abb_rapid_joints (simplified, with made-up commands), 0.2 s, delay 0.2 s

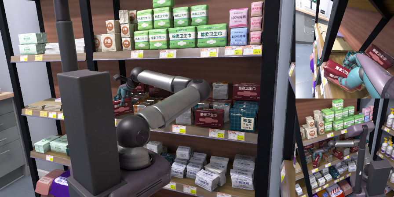R joints 3 77 100 97 -87 48 33, 356 492 983, -17 28 -95, 34 92 21, 29, tips 16 23 125, 21 67 125, 4 66 125, -13 63 122, -27 64 109. Torso joints 607. Base. Camera -391 -607 1330, 64 73 -25, 74 -67 -7
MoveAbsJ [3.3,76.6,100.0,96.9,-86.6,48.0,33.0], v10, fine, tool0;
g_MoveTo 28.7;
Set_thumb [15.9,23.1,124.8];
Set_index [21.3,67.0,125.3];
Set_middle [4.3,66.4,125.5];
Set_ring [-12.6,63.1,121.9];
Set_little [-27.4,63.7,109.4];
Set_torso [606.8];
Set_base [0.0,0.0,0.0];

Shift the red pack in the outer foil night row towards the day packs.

MoveAbsJ [1.3,89.0,109.3,84.2,-65.4,62.3,-11.9], v300, fine, tool0;
g_MoveTo 13.9;
Set_thumb [15.1,26.6,124.3];
Set_index [21.3,65.7,124.8];
Set_middle [4.4,66.8,125.6];
Set_ring [-12.4,60.9,121.2];
Set_little [-27.0,63.2,109.4];
Set_torso [608.0];
Set_base [0.0,-0.1,0.0];
